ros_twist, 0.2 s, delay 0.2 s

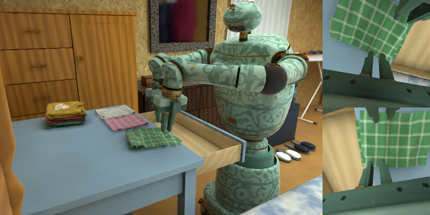R 601 38 883, 7 13 -99, 100 -1 7, 15. L 634 130 883, 8 -13 -99, -100 1 -8, 14. Base. Camera 1046 801 1204, -48 -82 -30, -86 51 -1

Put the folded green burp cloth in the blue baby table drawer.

right_twist: {linear: {x: 0.000, y: 0.000, z: 0.000}, angular: {x: 0.00, y: 0.00, z: 0.00}}
right_gripper: {position: 0.015}
left_twist: {linear: {x: -0.024, y: 0.023, z: -0.070}, angular: {x: -0.19, y: 0.12, z: -0.36}}
left_gripper: {position: 0.011}
cmd_vel: {linear: {x: 0.000, y: 0.000}, angular: {z: 0.00}}
